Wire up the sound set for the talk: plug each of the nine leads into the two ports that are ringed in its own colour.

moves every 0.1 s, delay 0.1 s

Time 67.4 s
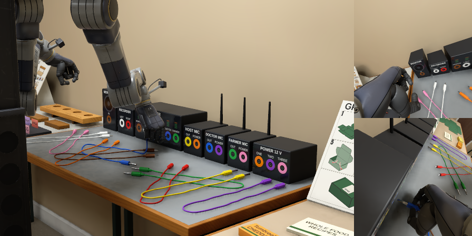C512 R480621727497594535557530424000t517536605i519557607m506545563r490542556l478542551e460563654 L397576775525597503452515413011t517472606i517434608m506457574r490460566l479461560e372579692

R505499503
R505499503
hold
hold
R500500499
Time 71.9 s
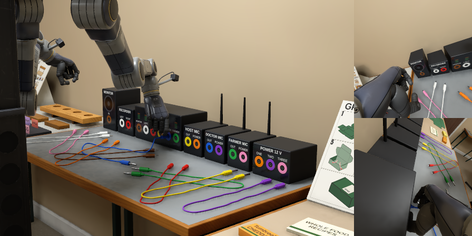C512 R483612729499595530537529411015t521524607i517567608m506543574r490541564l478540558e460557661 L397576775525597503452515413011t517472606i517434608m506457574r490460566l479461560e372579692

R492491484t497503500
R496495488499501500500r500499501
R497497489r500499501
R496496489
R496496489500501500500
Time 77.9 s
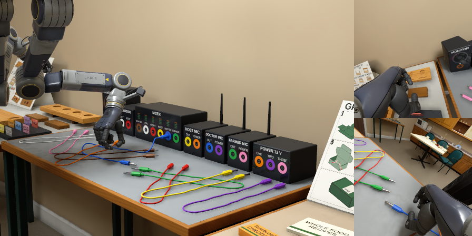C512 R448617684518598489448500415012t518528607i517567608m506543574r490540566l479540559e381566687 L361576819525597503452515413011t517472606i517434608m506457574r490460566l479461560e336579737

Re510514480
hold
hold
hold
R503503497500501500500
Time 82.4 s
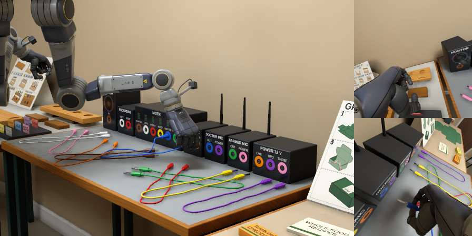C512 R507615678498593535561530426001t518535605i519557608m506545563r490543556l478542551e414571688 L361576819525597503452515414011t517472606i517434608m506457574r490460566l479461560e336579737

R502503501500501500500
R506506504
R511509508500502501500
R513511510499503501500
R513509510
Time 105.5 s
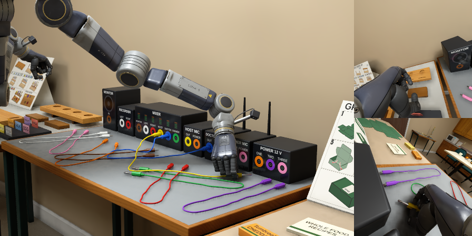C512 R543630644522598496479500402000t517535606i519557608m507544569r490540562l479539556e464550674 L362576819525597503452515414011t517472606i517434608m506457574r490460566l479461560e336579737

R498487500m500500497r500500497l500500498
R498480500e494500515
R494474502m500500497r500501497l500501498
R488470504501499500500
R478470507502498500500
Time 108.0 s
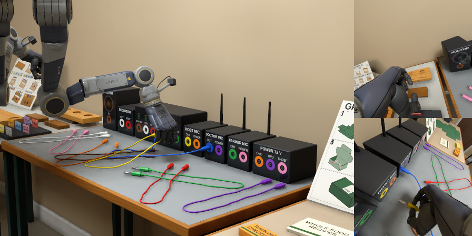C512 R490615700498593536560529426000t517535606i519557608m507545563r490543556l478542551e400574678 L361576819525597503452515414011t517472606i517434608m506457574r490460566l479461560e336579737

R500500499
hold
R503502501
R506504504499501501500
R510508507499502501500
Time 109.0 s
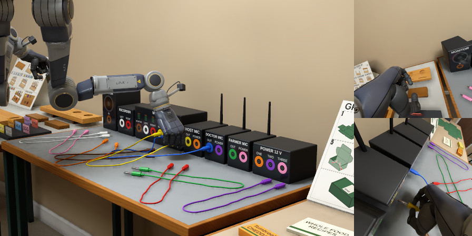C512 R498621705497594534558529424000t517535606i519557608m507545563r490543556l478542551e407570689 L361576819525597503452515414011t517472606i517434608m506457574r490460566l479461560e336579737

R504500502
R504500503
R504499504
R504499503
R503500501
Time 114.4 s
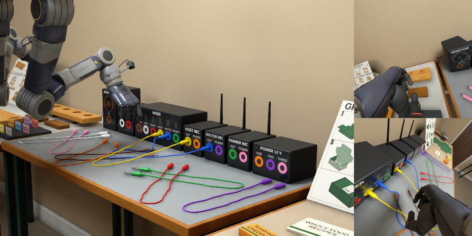C512 R453601720501598521576513436012t517528607i517566608m507543574r490541565l478539559e388575667 L361576819525597503452515414011t517472606i517434608m506457574r490460566l479461560e336579737

R455510535499480495500e511506483
R462517538499481495500e518506492
R468524539500483495500e516504501
R475527537500485495500e510501506
R481525532501487496500
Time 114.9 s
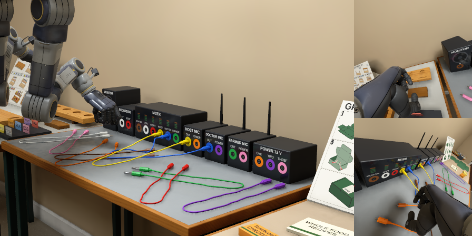C512 R434612741505598519594503465012t517528607i517566608m507543574r490541566l478539559e394577664 L361576819525597503452515414011t517472606i517434608m506457574r490460566l479461560e336579737

R487518523501490497500
R492511514501494498500
R496505506501497500500
R499501501
hold
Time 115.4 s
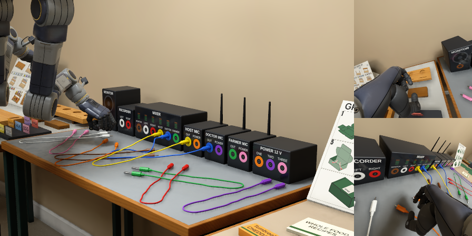C512 R430617748505598521597500475012t517528607i517566608m507543574r490541566l478539559e393576666 L361576819525597503452515414011t517472606i517434608m506457574r490460566l479461560e336579737

hold
R501503501
R501507504500501500500
R502513507
R503518509501502499500
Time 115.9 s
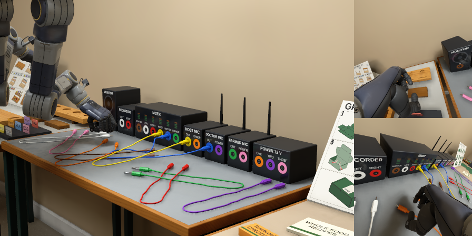C512 R430621750505598521597500474012t517528607i517566608m507543574r490541566l478539559e393576668 L361576819525597503452515414011t517472606i517434608m506457574r490460566l479461560e336579737

R502518508
R501515505500501500500
R501512502
R500510499
R500507498
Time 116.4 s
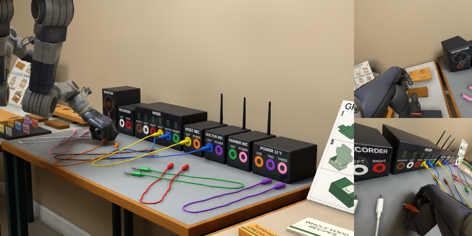C512 R431629753506598521596500472012t517528607i517566608m507543574r490541566l478539559e392575672 L361576819525597503452515414011t517472606i517434608m506457574r490460566l479461560e336579737

R500505499t500504500i500496500
Rt500505500i500495500
R500500499i501495500
Ri501495500
Ri501495500
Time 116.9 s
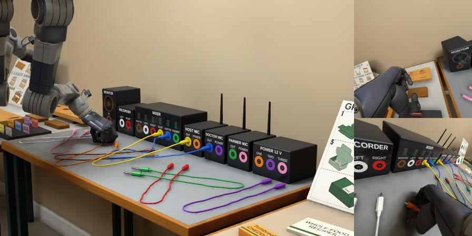C512 R431630753506598521596500472004t518533607i518560608m507543574r490541566l478539559e392575672 L361576819525597503452515414011t517472606i517434608m506457574r490460566l479461560e336579737

Rt500502500i500495500
Rt500503497i500496497
Rt502513492i503487491m500500497r500500498l501501498
Rt503522486i505480485r500500497
Rt503523486i505479485m500500497l501501497
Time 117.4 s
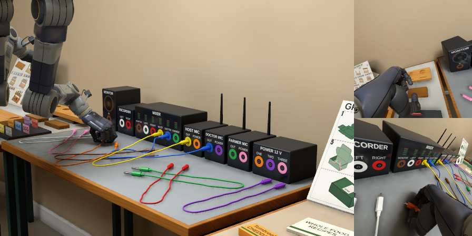C512 R431630753506598521596500472001t518534605i519557606m507543572r490541564l479539558e392575672 L361576819525597503452515414011t517472606i517434608m506457574r490460566l479461560e336579737

Rt503524486i505478485m500500497r500500497
R500496499m500500497r500500497l500500498
R500493498t504523485m500500497r500500497l500500498
R500486498i505478484m500500497r500500497l500500498
R500478498
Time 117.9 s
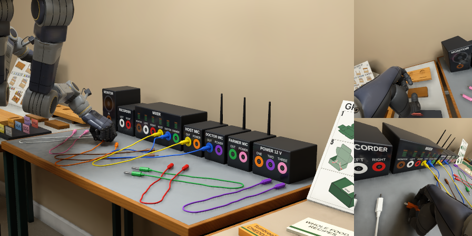C512 R431627753506598521596500472000t518535605i519557607m507544567r490541559l479540554e392575671 L361576819525597503452515414011t517472606i517434608m506457574r490460566l479461560e336579737

R500467495500501500500m500500497r500501497l500501498
R501458490
R503451484500502500500
R504447479500504500500i505477483m500501498r499501499l500501499e497500497
R504445476500504500500e495499500
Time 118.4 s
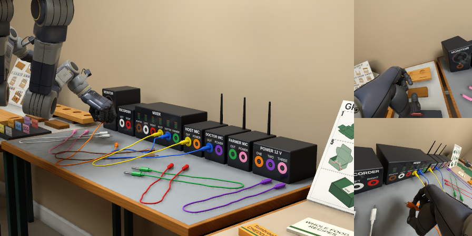C512 R432604747507598521595500469000t518536605i519557607m507544564r490542557l478541552e392575670 L361576819525597503452515414011t517472606i517434608m506457574r490460566l479461560e336579737

R505443474500504500500e495498504
R505443473500505500500e493496509
R505443473500505499500e491494515
R505443473499504499500e486490521
R506443473499504500500e474483526
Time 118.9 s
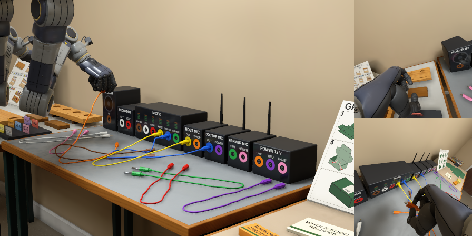C512 R435573733509597521592500462000t518536605i519557607m507545563r490542556l478542552e387573675 L361576819525597503452515413011t517472606i517434608m506457574r490460566l479461560e336579737

R507445472500505500500e467476530
R508448469500505500500e469473530
R514456465499504499500e472471527
R521465460499504499500e472468524
R528476454499504499500e477469523
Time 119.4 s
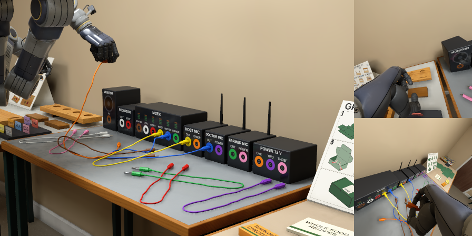C512 R441548716510597520589501455000t518536605i519557607m507545563r490542556l478542552e371558690 L361576819525597503452515414011t517472606i517434608m506457574r490460566l479461560e336579737

R533484450499504499500e494476526
R536488448499504499500e511479532
R537488448500504499500
R537489448500504499500
R537489447499504499500
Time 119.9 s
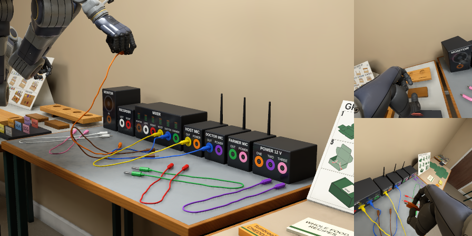C512 R459541689511597520586501449000t518536605i519557607m507545563r490542556l478542552e379544710 L361576819525597503452515414011t517472606i517434608m506457574r490460566l479461560e336579737

R537488447499504499500
R538488447499504499500t503522486i505477482r500501499l500500499
R538488446499504499500e587452525
R537488445499504499500e589452508
R537488445500504499500
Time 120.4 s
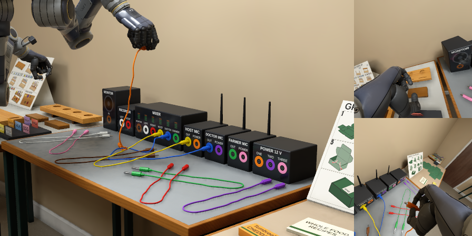C512 R479535661512598518582501443000t518535605i519557607m507545563r490543556l478542551e422519726 L361576819525597503452515414011t517472606i517434608m506457574r490460566l479461560e336579737

R537488446500504499500
R537488446499504499500
R536488447499504499500e561476465
R533489450499506499500e548481464
R528489456499508499500e535487469
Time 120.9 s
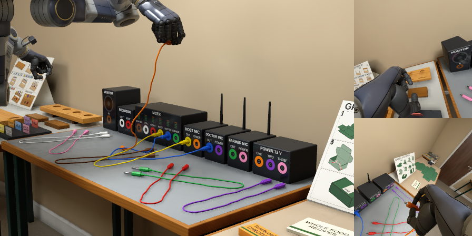C512 R497529634513598518578501437000t518535605i519557607m507545563r490543556l478542551e459503710 L362576819525597503452515414011t517472606i517434608m506457574r490460566l479461560e336579737

R518491469499510499500e519494481
R508493483499512499500
R499496495499511499500
R495497502500509499500
R495498502500505500500
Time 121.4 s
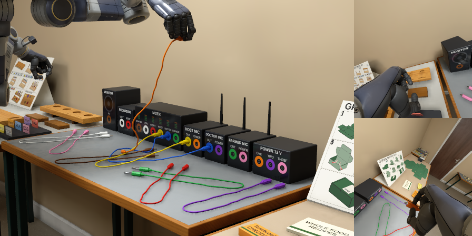C512 R502526626517597514565500424000t518535605i519557607m507545563r490543556l478542551e462504707 L362576819525597503452515414011t517472606i517434608m506457574r490460566l479461560e336579737

hold
hold
hold
hold
hold
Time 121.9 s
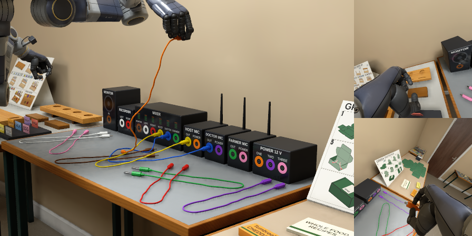C512 R501526626517598514564500423000t518535605i519557607m507545563r490543556l478542551e462504707 L362576819525597503452515414011t517472606i517434608m506457574r490460566l479461560e336579737

hold
hold
hold
hold
hold
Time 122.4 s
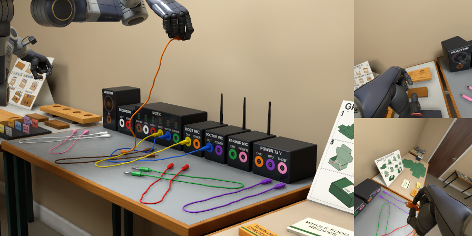C512 R501526626517598514564500423000t518535605i519557607m507545563r490543556l478542551e462504707 L362576819525597503452515414011t517472606i517434608m506457574r490460566l479461560e336579737

hold
B500496500
B500486500
B501472500
B501459500
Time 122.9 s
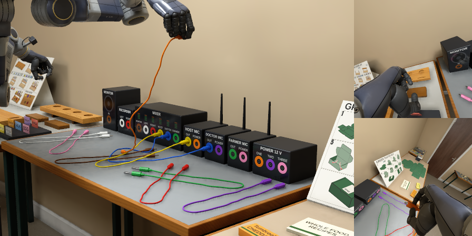C512 R504525623518598513564499423000t518535605i519557607m507545563r490543556l478542551e466504702 L364577816525597502452514413011t517472606i517434608m506457574r490460566l479461560e340579733

R505504493 B501449500
B501444500
B501442500
Rt503522487i506477481 B501445500
B501451500
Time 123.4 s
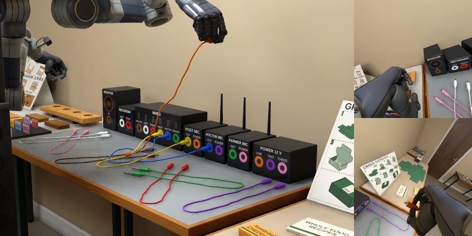C512 R525527598517598514564500423000t518535605i519557607m507545563r490543556l478542551e485504680 L385576791524597503452515414011t517472606i517434608m506457574r490460566l479461560e359579710

B501461500
B500472500
B500486500
hold
hold
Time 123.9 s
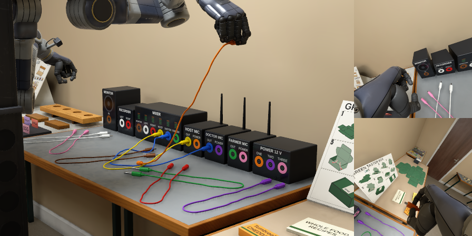C512 R533527588517598514564500423000t518535605i519557607m507545563r490543556l478542551e493504671 L394576782524597503452515414011t517472606i517434608m506457574r490460566l479461560e367579700

hold
hold
hold
hold
hold
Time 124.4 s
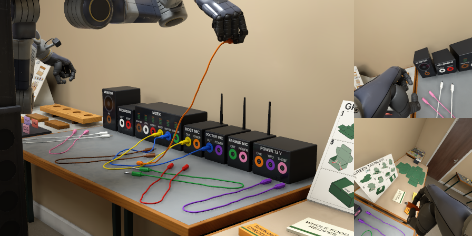C512 R533527589517598514564500423000t518535605i519557607m507545563r490543556l478542551e493504670 L393576782525597503452515414011t517472606i517434608m506457574r490460566l479461560e367579700

hold
hold
hold
hold
hold
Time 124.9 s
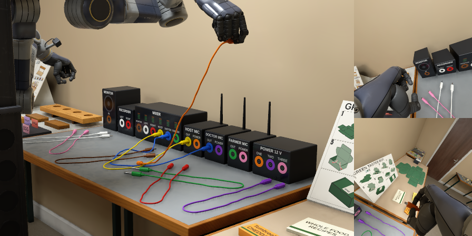C512 R533526589517598514564500423000t518535605i519557607m507545563r490543556l478542551e493504670 L393576783525597503452515414011t517472606i517434608m506457574r490460566l479461560e367579700

hold
hold
hold
hold
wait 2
R508500501
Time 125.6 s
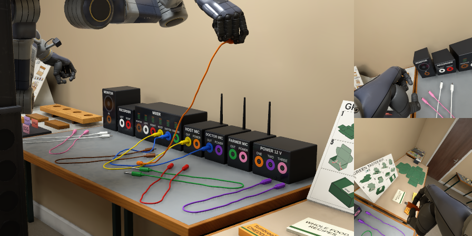C512 R533526589517598514564500423000t518535605i519557607m507545563r490543556l478542551e493504670 L393576782525597503452515414011t517472606i517434608m506457574r490460566l479461560e367579700

R519500504
R530501507
R538501509
R541501509
R541501509e504501496
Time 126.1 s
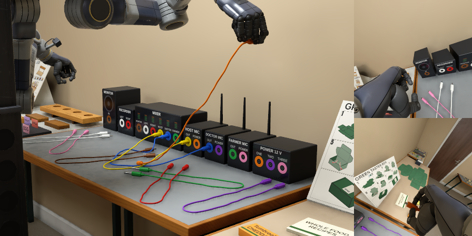C512 R550527593516598514564500423000t518535605i519557607m507545563r490543556l478542551e494507669 L393576783525597503452515414011t517472606i517434608m506457574r490460566l479461560e367579700

R539502509
R534505510
R517518512501500500500
R499532515502500501500
R486542516503500502500e483521514
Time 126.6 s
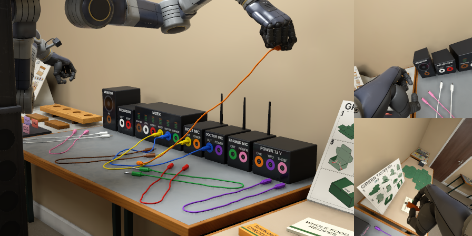C512 R563535600515598515564502423000t518535605i519557607m507545563r490543556l478542551e494512669 L393576782525597503452515413011t517472606i517434608m506457574r490460566l479461560e368579700

R480547517503500503500e479524515
R477548517503500503500e476525515
R477548517503500503500e475524513
R478549516504500503500e474524512
R479549516504500503500e474524509
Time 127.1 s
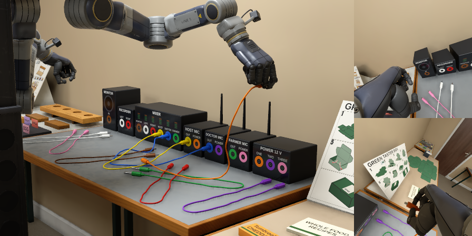C512 R552562610510597521563510423000t518535605i519557607m507545563r490543556l478542551e481525677 L393576782525597503452515414011t517472606i517434608m506457574r490460566l479461560e367579700

R481548518503500503500e474522507
R484548519503500503500e475519506
R488547521504500503500
R493546522504500504500
R496545523504500504500
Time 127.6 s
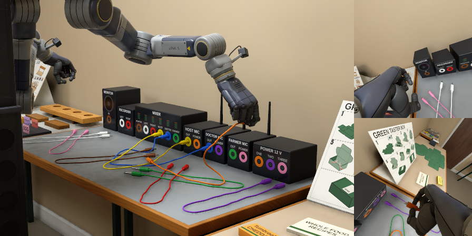C512 R544588621504596528562519424000t518535605i519557607m507545563r490543556l478542551e469536679 L393576783525597503452515414011t517472606i517434608m506457574r490460566l479461560e367579700

R497545523504500503500
R496546523504500503500e490509499
R496544523504500503500t503522488i506477480
R497535518503500503500
R498525513502500502500
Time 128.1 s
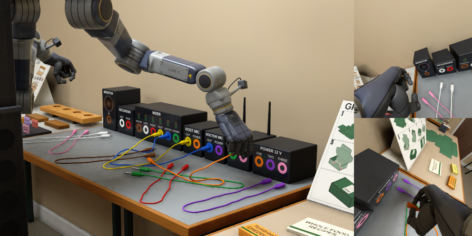C512 R543612634499594535561528426001t518535606i519556607m507545563r490543556l478542551e463541678 L393576783525597503452515414011t517472606i517434608m506457574r490460566l479461560e367579700

R498513506
hold
hold
R500499499
R501500500
R504502502
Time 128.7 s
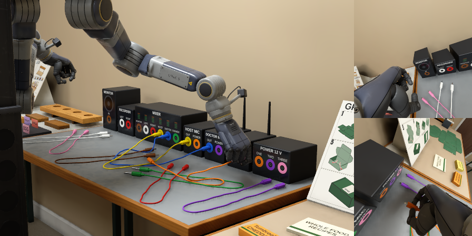C512 R542615636498594535561529426001t518535606i519556607m507545563r490543556l478542551e463542678 L393576783525597503452515414011t517472606i517434608m506457574r490460566l479461560e367579700

R508504506500501500500
R514508511500502501500
R518510515500502501500
R519510515500502500500
R517508514
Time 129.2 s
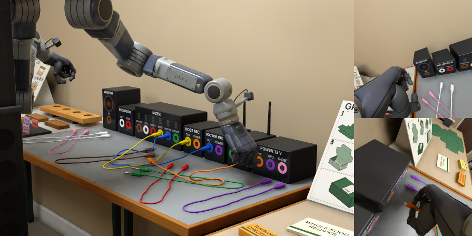C512 R549619641498594535559530425001t518535606i519556607m507545563r490543556l478542551e467542676 L393576783525597503452515414011t517472606i517434608m506457574r490460566l479461560e367579700

R511504509500501500500
R506501505
R504499504
R504499504e506496500
R504499504500504501500
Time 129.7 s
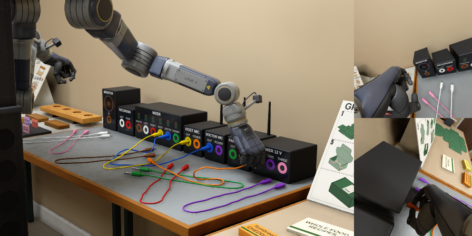C512 R555621646498594535558530424001t518535606i519556607m507545563r490543556l478542551e470542675 L393576782525597503452515414011t517472606i517434608m506457574r490460566l479461560e367579700

R504499504499507502500
R505499505499508502500
R505498507499508501500
R506498508498508501500
R507498509498508502500
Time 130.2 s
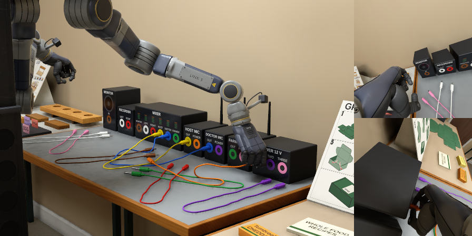C512 R556621647500594533546530416000t515535605i519556607m507545563r490543556l478542551e472541674 L393576782525597503452515414011t517472606i517434608m506457574r490460566l479461560e367579700

R509498510499506501500
R509498511500504500500
R508498511t507523485i505478484
hold
hold
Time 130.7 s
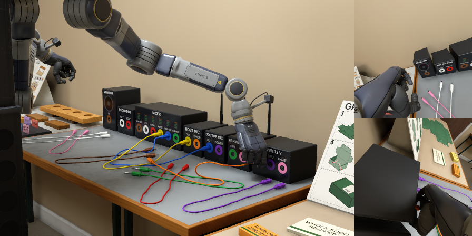C512 R558621648501595531537529412000t512536605i519557607m507545563r490543556l478542551e474541673 L393576782525597503452515414011t517472606i517434608m506457574r490460566l479461560e367579701

hold
hold
R503499504500499500500
R501499500500500500500t507517490i504482488
R500499499t502506497i501493497
Rt499500500i500501500
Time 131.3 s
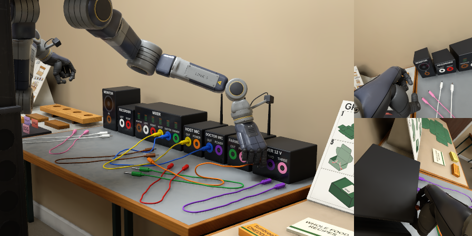C512 R558621648501595531537528411000t512536605i518557608m507545563r490543556l478542551e474541674 L393576783525597503452515413011t517472606i517434608m506457574r490460566l479461560e367579701

R501500501t500498500i500501500
Rt500497500i500502499
Rt501495500i500503499
Rt503494502i499505500m500499505r500498504l501499504
Rt504497501m500498507l500499503
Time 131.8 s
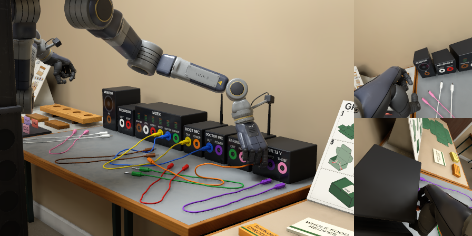C512 R558621649501595531537528412008t512530606i518563607m507544564r490542557l478541552e474541673 L393576783525597503452515413011t517472606i517434608m506457574r490460566l479461560e367579700

Rt504497500i499503500m500499508r500498507l501498506
R498496498t503499500i500502500m500500506l500500503
R497493497m499501504r500500504l500500503e501494503
R494488495r500500502l500500502
R491483493m500500501r500500502
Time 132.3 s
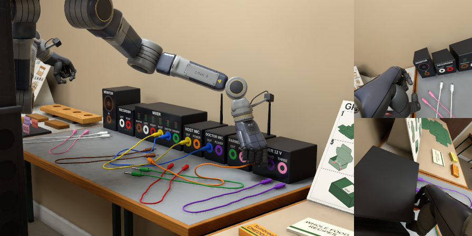C512 R557618647501595531537529412012t517528606i518566608m506543573r490540564l478540558e473539675 L393576782525597503452515414011t517472606i517434608m506457574r490460566l479461560e367579700

R485479490500498500500m500500501r500500502
R479477488500495500500l501500501
R472479488500489500500
R466483491499482499500e471496514
R461487496498475498500l500499501e464500512
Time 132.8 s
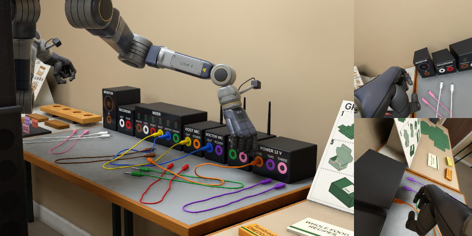C512 R544607642497595530551528419012t517528606i518566608m506543574r490540566l479540559e462536682 L393576782525597503452515413011t517472606i517434608m506457574r490460566l479461560e367579700

R459490500498469497500
R458492502498466497500
R457493503499466497500
R456493507500466496500
R455495511500465495500
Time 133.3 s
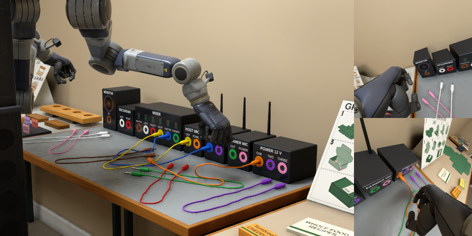C512 R521603644487597523590521462012t517528606i518566608m506543574r490540566l478539560e437544681 L393576783525597503452515414011t517472606i517434608m506457574r490460566l479461560e367579700

R453497516501465495500
R452499521502466495500
R453502525502468495500
R455506527503471495500
R459513531504476495500
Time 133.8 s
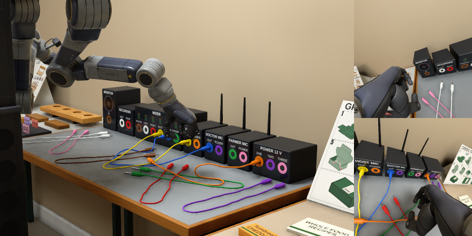C512 R496603656487598516597510522012t517528606i518566608m506543574r490540566l478539560e407549668 L393576783525597503452515413011t517472606i517434608m506457574r490460566l479461560e367579701

R464518534504481495500
R470521533504486496500e473482491
R476521529504491497500e484481501
R484516521503495498500e491487501
R490509513501497499500e496491502
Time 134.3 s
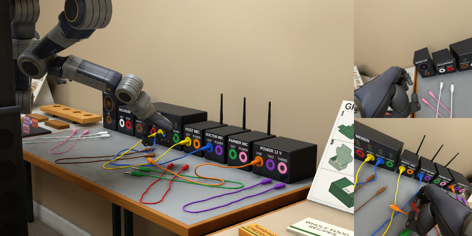C512 R481613673490598519590501544012t517528606i518566608m506543574r490540566l478539560e393541663 L393576783525597503452515413011t517472606i517434608m506457574r490460566l479461560e367579701

R496504505e499495503
Re501499501
R500500499
hold
R499500499501499500500
